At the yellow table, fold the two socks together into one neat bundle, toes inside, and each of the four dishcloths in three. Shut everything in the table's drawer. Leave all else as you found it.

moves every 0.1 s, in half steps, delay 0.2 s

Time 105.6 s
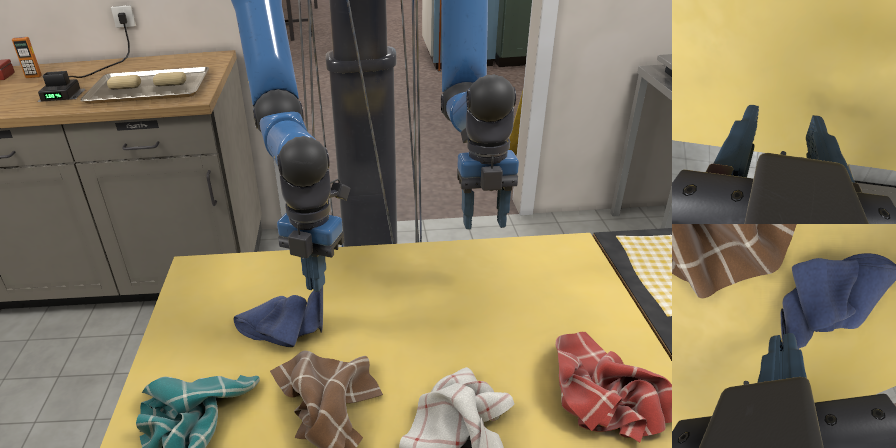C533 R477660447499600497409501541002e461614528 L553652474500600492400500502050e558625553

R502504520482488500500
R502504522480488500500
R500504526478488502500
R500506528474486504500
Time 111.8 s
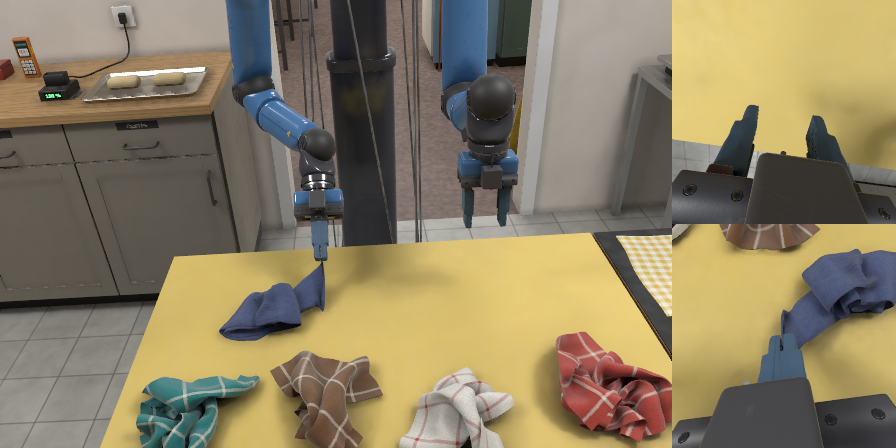C533 R478670480499566425400500501002e439624594 L554652474500600492400500502050e558625553

B499500500
B490500500
B476500500
B461500500
B452500500
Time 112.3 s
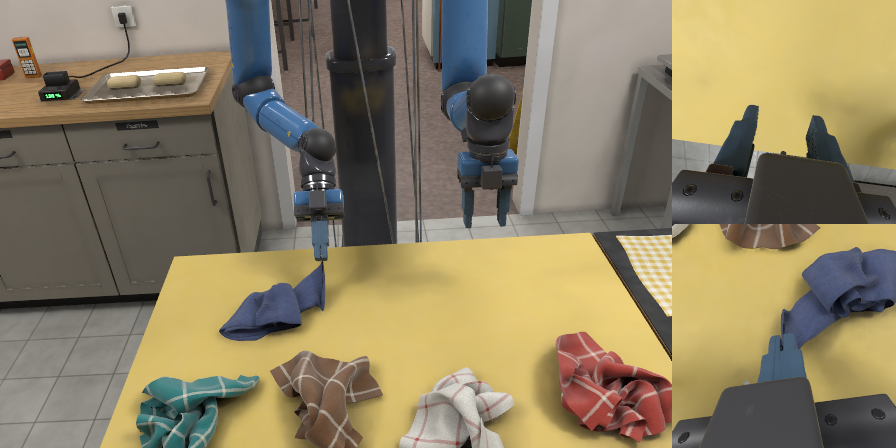C533 R478671481499567426400500501002e439624598 L554653476500600492400500502050e558625558

B449500500
B454500500
B465500500
R500508486500500500500 B514500500
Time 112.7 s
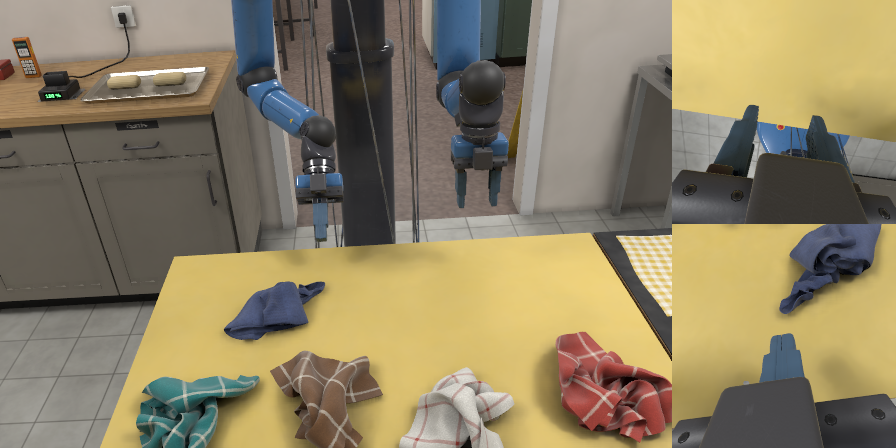C533 R478670501499566425400500501000e440624614 L554652496500600492400500502050e558625574

hold
hold
hold
hold
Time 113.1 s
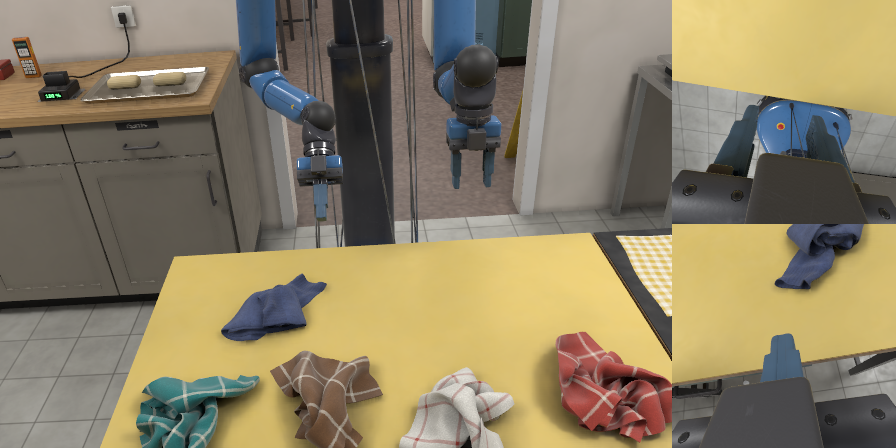C533 R478668510499565424400500501000e439623620 L554650504500599490400500502050e558625580

hold
hold
hold
hold
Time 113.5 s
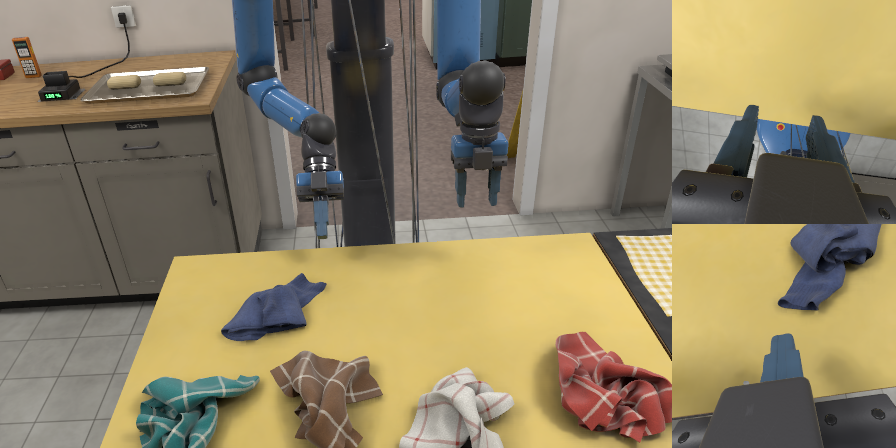C533 R478670501499567426400500501000e439623615 L554652495500600492400500502050e558625574

hold
R500504494
R500498504
hold
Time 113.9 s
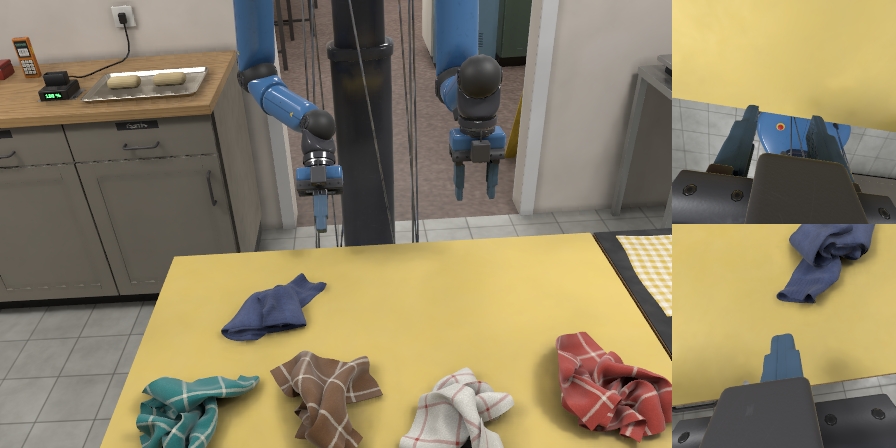C533 R478670503499566425400500501000e439623617 L554652497500600491400500502050e558625576

hold
hold
R500500492504500500510 L498506510498508498500
R500498488508500500514 L496512524498518498500
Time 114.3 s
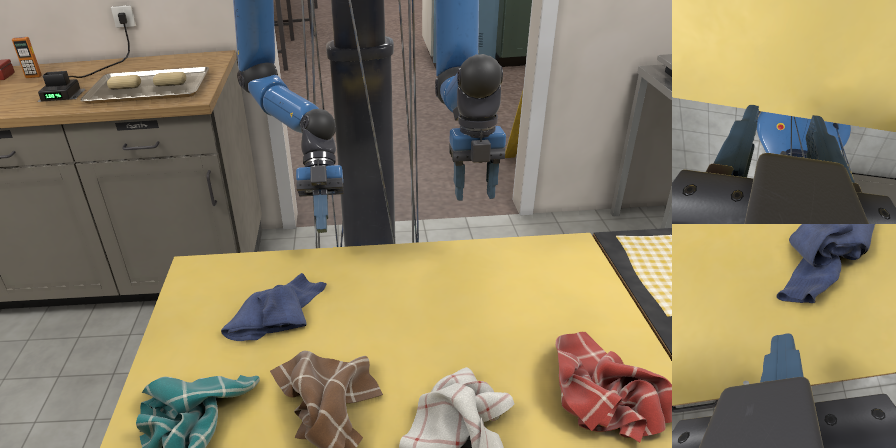C533 R478670504499566425400500501000e439623617 L554651498500600491400500502050e558625576

R498494486510500500500 L494516542496526496500
R496492488512500500523 L492518552494532494497
R496492488514500500500 L490522554492536494500
R496494484514500500512 L490524548492536496500
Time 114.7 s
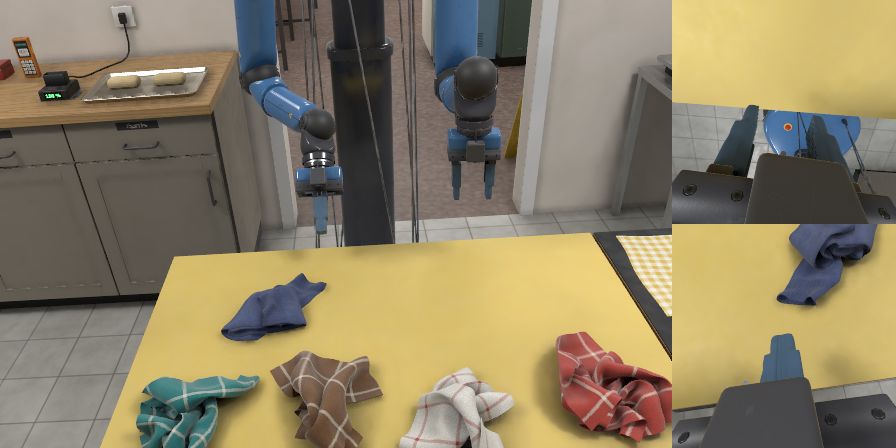C533 R478669501499571429400500501012e442624613 L553654504501599488401503517050e558626587

R498496482514500500500 L490526542494534496500
R498498484514500500509 L490528538494534496500
R496498484514500502500 L490528534494534496500
R496500486512500502506 L488528532494532496497
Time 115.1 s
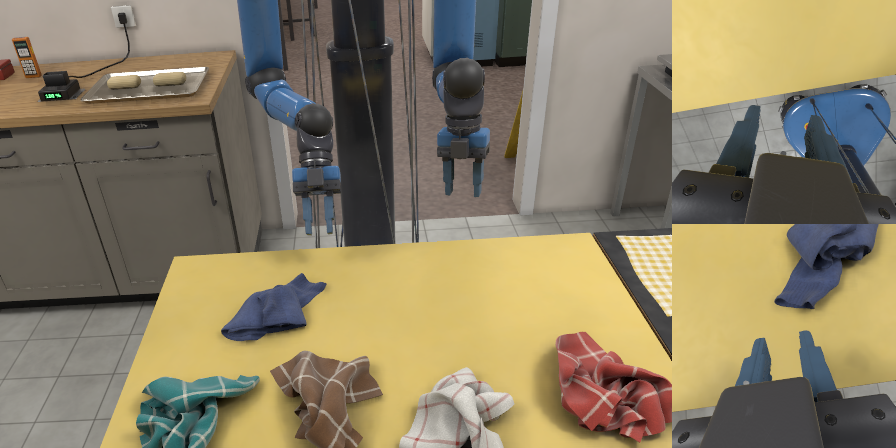C533 R477668498500578437400500501038e446626607 L551660515501598483410508543047e560626602

R496500486512500500500 L488530530492532494500
R496500486512500500506 L488532526488532494500
R496502488512500500500 L488532524486532492500
R496502488512500500506 L488534524484530492500
